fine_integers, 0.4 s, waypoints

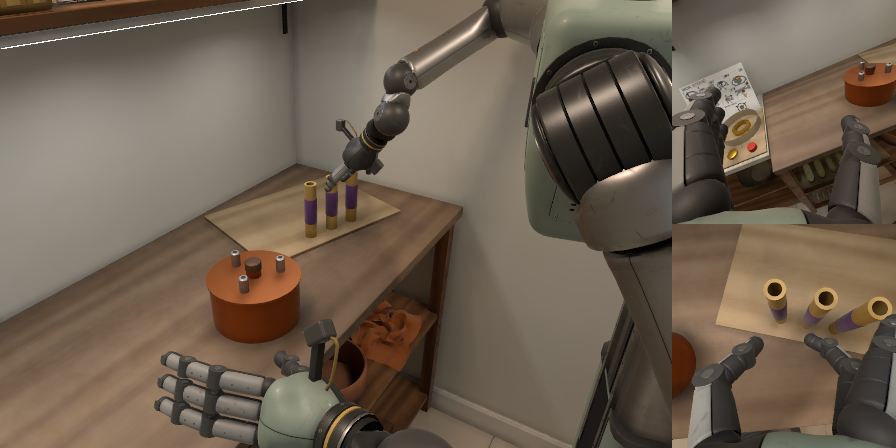R 536 -384 185, 57 -18 -80, -27 -96 2, 45, tips 0 -32 145, 23 100 131, 0 31 147, -23 103 129. L 391 377 308, 91 -38 -16, -41 -82 -39, 126, tips 0 76 145, 23 -74 147, 0 -74 147, -23 -74 147. Base. Camera 151 740 722, 29 -83 -48, -94 -33 1
53588,-38376,18489,28594,-3930,9526,4522,0,-3239,14496,2303,10026,13130,0,3053,14700,-2303,10303,12871,39089,37704,30764,-21917,9296,-20343,12610,0,7575,14485,2303,-7407,14654,0,-7407,14654,-2303,-7407,14654,0,0,0

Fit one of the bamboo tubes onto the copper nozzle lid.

52076,-50724,18152,27551,-7205,8957,4515,0,-3297,14503,2303,10350,12811,0,3050,14699,-2303,10364,12799,39148,37691,30747,-21927,9287,-20341,12610,0,7576,14485,2303,-7410,14652,0,-7410,14652,-2303,-7410,14652,7,-3,1
